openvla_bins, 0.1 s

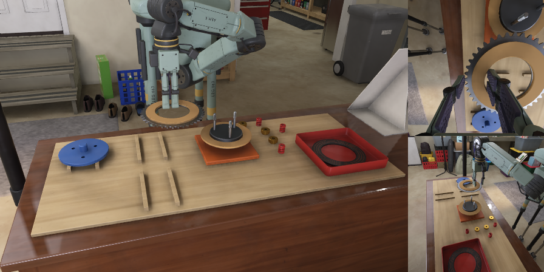R -100 -108 950, -1 86 51, 24 49 -83, 44. Base. Camera 520, 1 -87 -50

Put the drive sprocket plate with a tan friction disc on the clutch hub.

147 126 127 128 128 128 63 128 128 128
